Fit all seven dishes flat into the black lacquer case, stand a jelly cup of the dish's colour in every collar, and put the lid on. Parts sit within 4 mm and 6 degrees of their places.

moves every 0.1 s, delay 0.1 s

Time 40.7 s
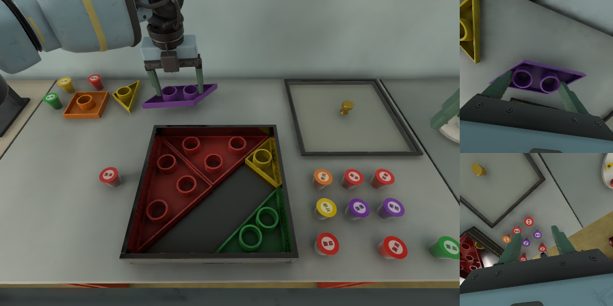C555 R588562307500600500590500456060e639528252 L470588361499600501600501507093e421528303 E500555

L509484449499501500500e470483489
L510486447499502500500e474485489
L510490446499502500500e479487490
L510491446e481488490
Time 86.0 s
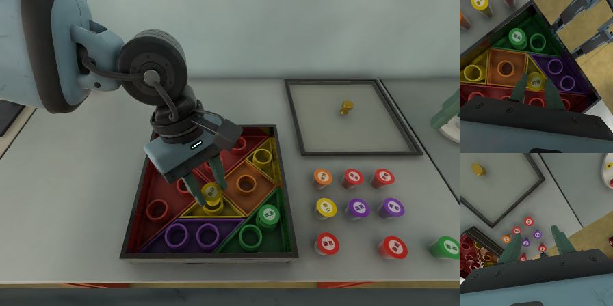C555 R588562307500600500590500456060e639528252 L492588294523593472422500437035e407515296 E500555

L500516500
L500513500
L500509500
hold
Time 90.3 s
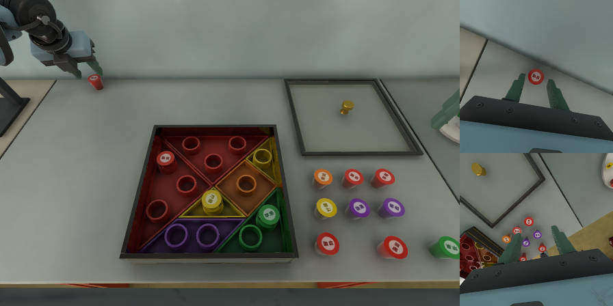C555 R588562307500600500590500456060e639528252 L404592387493590543599501516045e389532290 E500555

L501504500
L500502500
hold
L500500500
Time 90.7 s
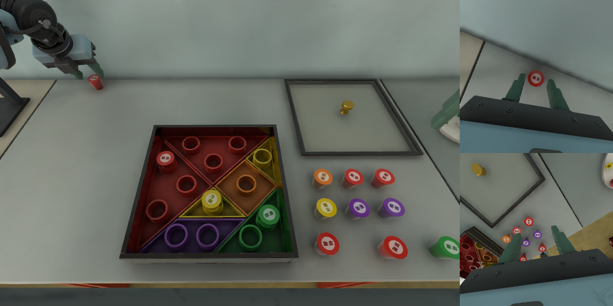C555 R588562307500600500590500456060e639528252 L404593387492590543599501516045e389532290 E500555

hold
hold
L499507504500500500497
L498512507499500500500
L499510505499500500497
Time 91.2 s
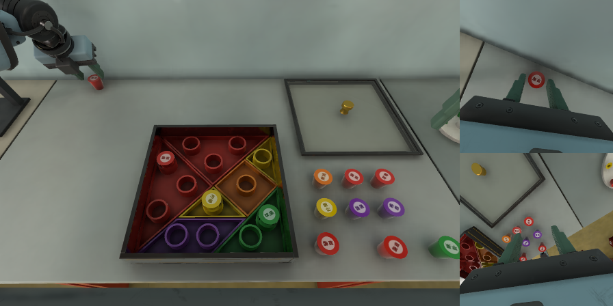C555 R588562307500600500590500456060e639528252 L404595388492590543599501516042e390533290 E500555

hold
L500500500500500500497
hold
L500500500500500500497
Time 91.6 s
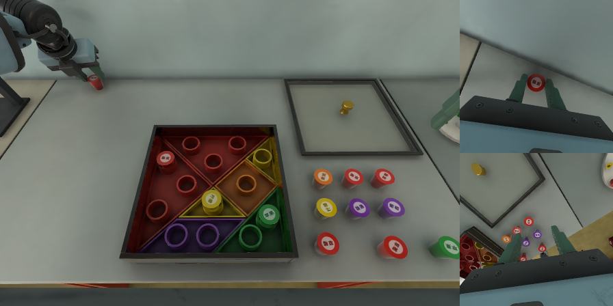C555 R588562307500600500590500456060e639528252 L404597389493590542599501516037e391535292 E500555

hold
L500500500500500500497
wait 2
L501499499
L505495496
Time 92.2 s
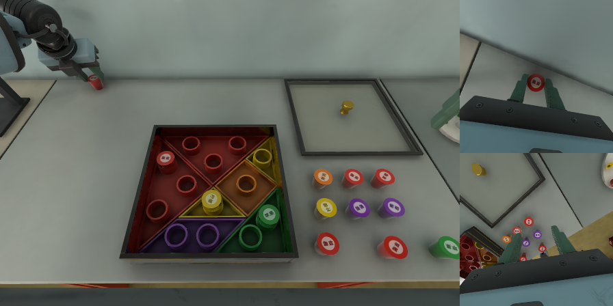C555 R588562307500600500590500456060e639528252 L404596389493590542599501516034e391535291 E500555

L512491491
L523487482
L533485474
L539484469
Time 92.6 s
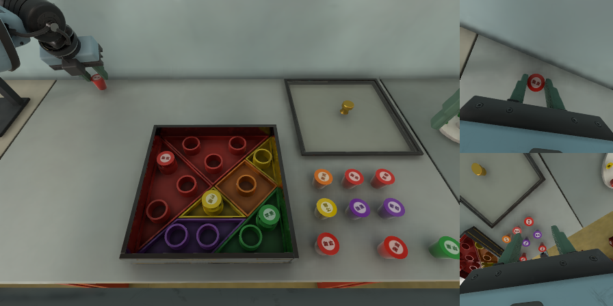C555 R588562307500600500590500456060e639528252 L413591382492590543599501516034e387530288 E500555

L541486468500501500500e495482493
L541487468
L541488468
L542489468
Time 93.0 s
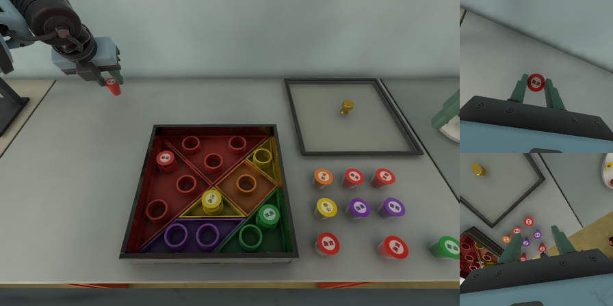C555 R588561306500600500590500456060e639527252 L431585367493590543599501515034e386523286 E500555

L542490468
L542491467
L542492468
L542493468
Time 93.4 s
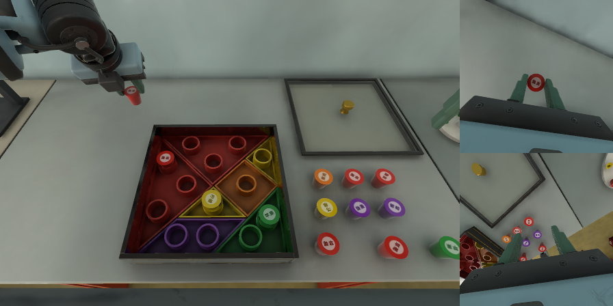C555 R588561306500600500590500456060e639528252 L449581353493590543599501515034e390519288 E500555

L542495467e521487510
L543496467
L542498468
L539503469
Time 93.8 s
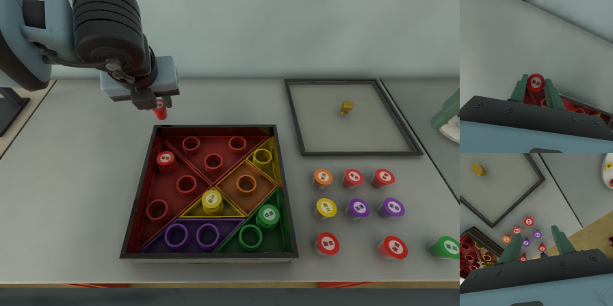C555 R588562307500600500590500456060e639528252 L467580339493590544599501515034e399515292 E500555

L535507472
L525512481
L514514490
L505512496
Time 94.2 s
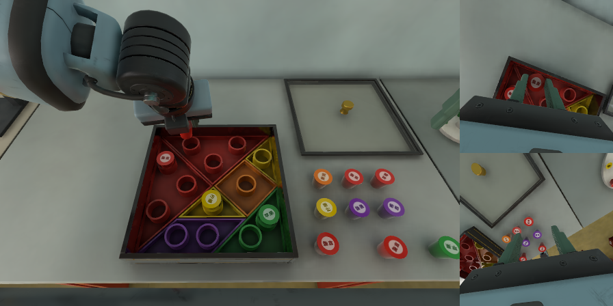C555 R588562307500600500590500456060e639528252 L478584330493590543599501515034e408516296 E500555

L501508499
L500504500
L500502500
L500501500
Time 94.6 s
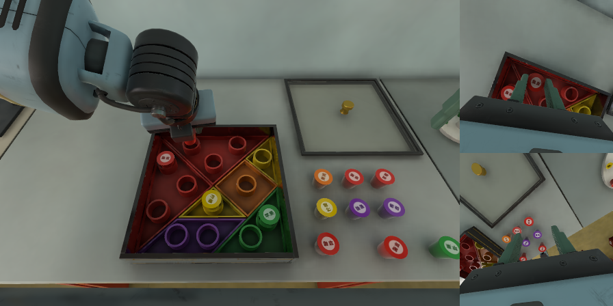C555 R588562307500600500590500456060e639528252 L478586330493590543599500515034e409517297 E500555

hold
hold
L501504500
L501509500
L501514501
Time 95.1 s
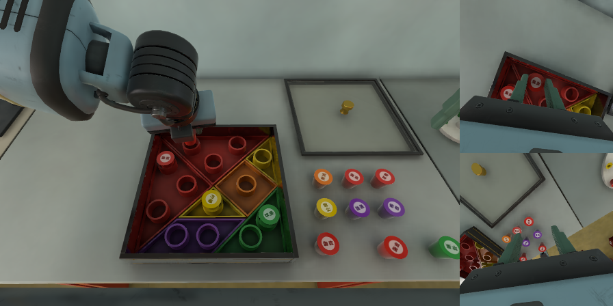C555 R588562307500600500590500456060e639528252 L479588330493590543599500515034e409518298 E500555

L500515501
L500513500
L500508500501500500500e502501501
L500504500
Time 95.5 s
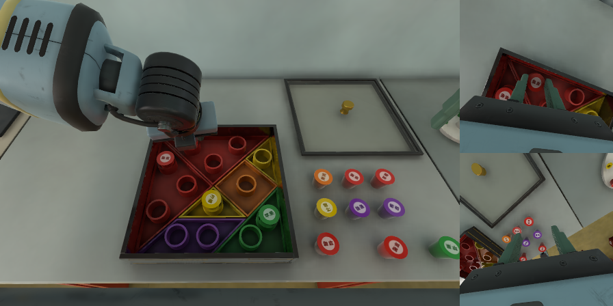C555 R588562307500600500590500456060e639528252 L479593330493590543599500515034e410520298 E500555

hold
hold
L500500500500500500507
hold
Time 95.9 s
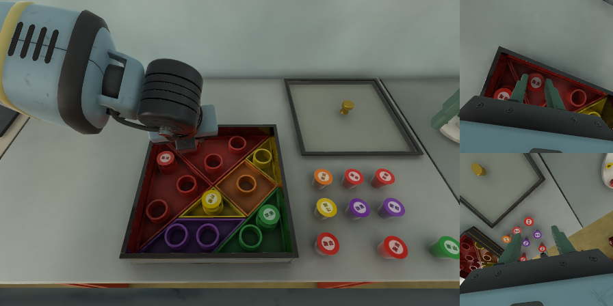C555 R588562307500600500590500456060e639528252 L479594330493590544599500515040e410520298 E500555

hold
hold
L500499499
L501496498
L501492496
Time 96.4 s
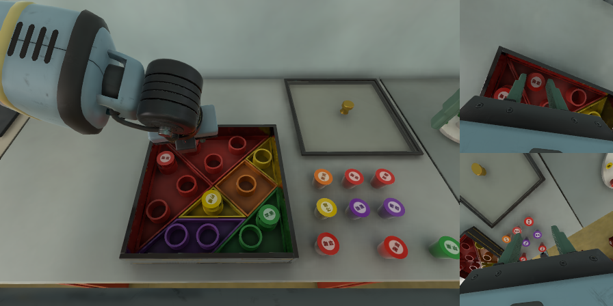C555 R588562307500600500590500456060e639528252 L479593330493590544599500515041e410520298 E500555

L501489494
L497488494499500500500
L490490495498499500500
L479489494496497499500
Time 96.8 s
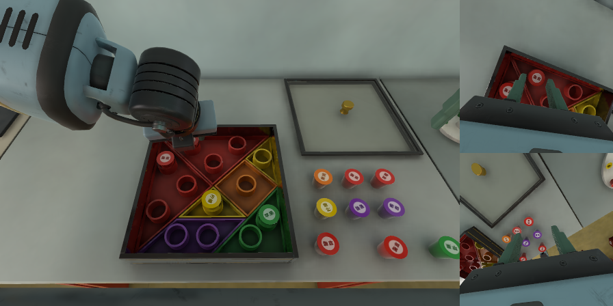C555 R588562307500600500590500456060e639528252 L477589327493590543599501516041e408517297 E500555

L467484491493496498500
L458480488491495498500
L455479486491495498500e458492471
R497502501 L455478487491495498519e461493469
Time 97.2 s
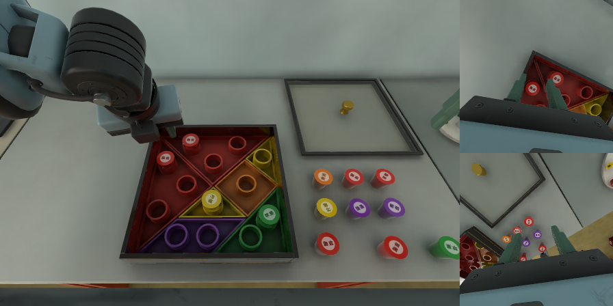C555 R588562307500600500590500456060e639528252 L461581323493595532597500522041e391515287 E500555

R491506504 L455478487491495498500e463498468
R480512509500502500500 L454479487491494498500e465501467
R468519514500503500500 L454480487490494498500e468503467
R461524517500503500500 L454479487490495497500e471505466
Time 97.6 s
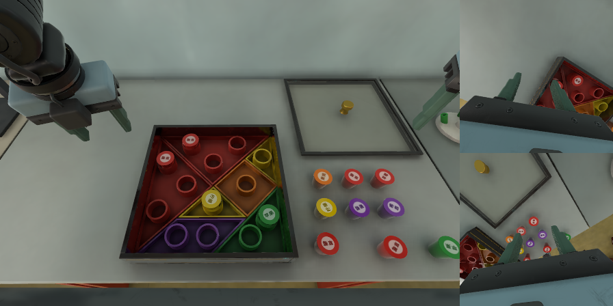C555 R579567310500600500589500454060e635527259 L441572317494598518595500530060e375515273 E500555

R458527518500503500500 L454479487491495497500e474508467
R460527517501503500500 L456481487492494497500e478508469
R463526516501503500500 L459483488492495498500e483507474
R470523513500503500497 L467488490493496498500e488506480
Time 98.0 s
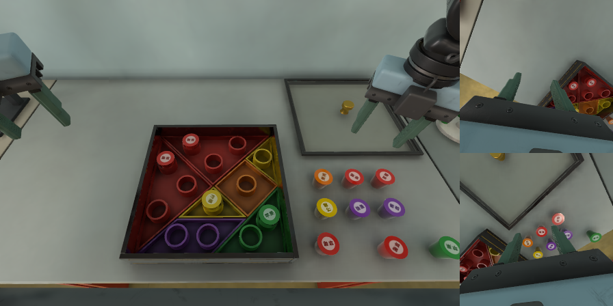C555 R562578318500600501587500450060e626529273 L422563312498600505593500537060e365518259 E500555

R480519509 L476494493495497498500
R490513505501501501497 L486499496497498499500
R497508502 L495502498
R500505500500500500497 L500504500
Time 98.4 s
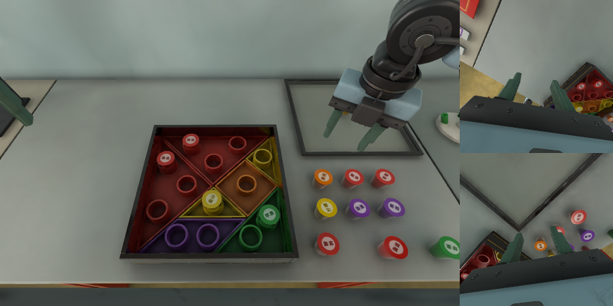C555 R557584321500600501586501448055e622531278 L415562310501600500592500540060e362520255 E500555

R500504500 L500504501
R500502500500500500497 L500503501
L500501500
R501500499500500500497
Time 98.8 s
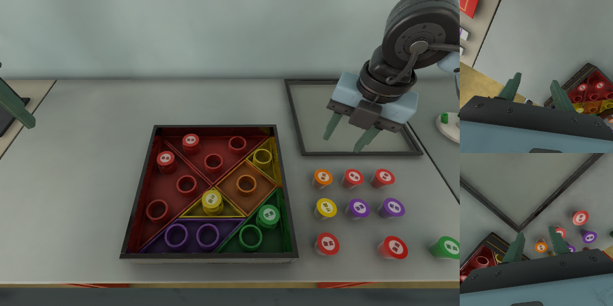C555 R557585321500600501586500448049e622532278 L415563310500600500592500540060e362521255 E500555

R500500500
hold
B496502500
B485508502
B473515503
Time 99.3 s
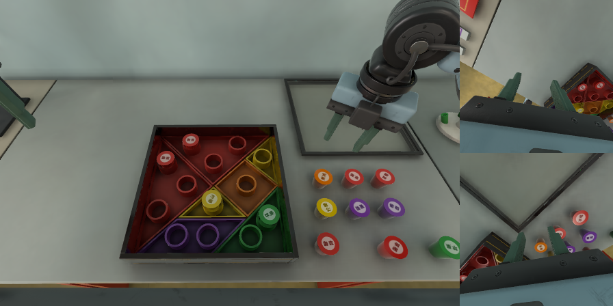C555 R557585320500600500586500448046e621531277 L415563310500600500592500540060e362521255 E500555

B466519503
B469517503
B480511502
hold
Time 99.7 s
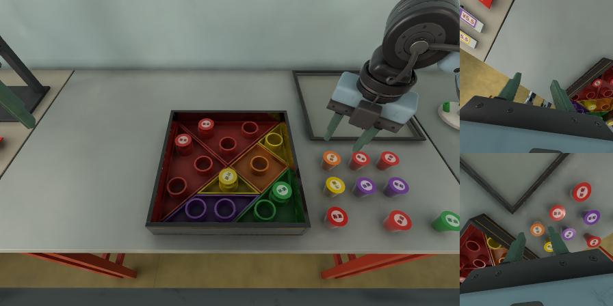C554 R557585321500600501586500448046e622532278 L415563310500600500592499540060e363521256 E500555

hold
hold
hold
hold
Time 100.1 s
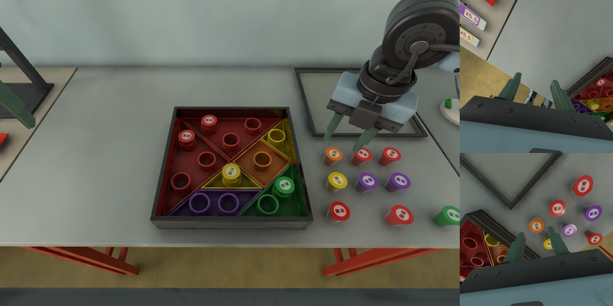C555 R557585321500600500586500448046e621531278 L415563310500600500592500540060e362521255 E500555

hold
hold
R500512500
R499523499500500500497
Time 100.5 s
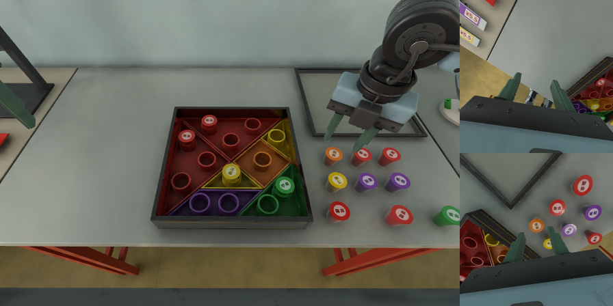C555 R557586321500600501586500448046e622532278 L415563310500600500592500540060e362521255 E500555

R500527499
R500524499500500500497
R500514499
R500505500
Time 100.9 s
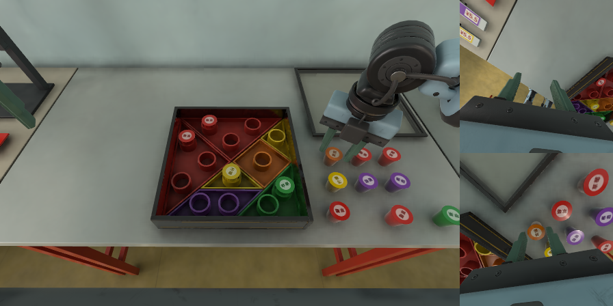C555 R557596320500600500586500448040e622537278 L415563310500600500592500540060e362521255 E500555

hold
R500500500500500500497
hold
R500500500500500500497
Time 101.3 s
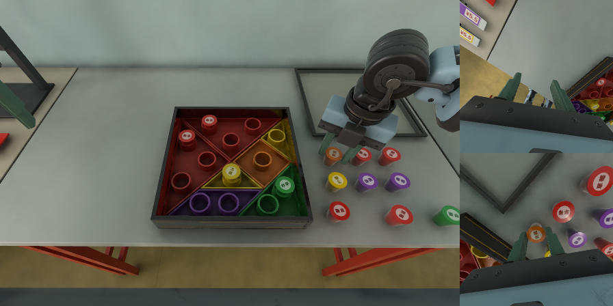C555 R557597320500600500586500448036e622537278 L415563310500600500592500540060e362521255 E500555

hold
R500498500500500500497
R499492500
R496484500
R486474499
